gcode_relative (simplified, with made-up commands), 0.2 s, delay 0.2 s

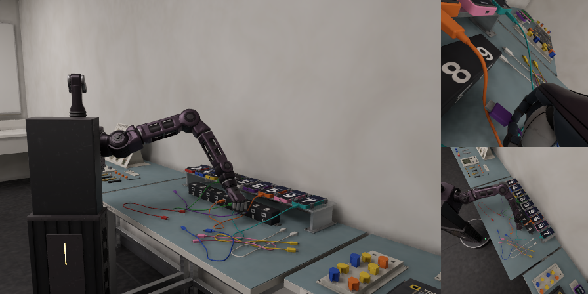R -15 -661 37, 0 1 -100, -83 -55 0, 0, tips 15 32 90, 16 44 91, 6 38 53, -8 35 47, -18 34 43. Base. Camera -1469 -525 569, 99 -4 -17, -4 -100 1

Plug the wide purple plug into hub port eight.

G91 G1 X2.1 Y-3.3 Z-0.9
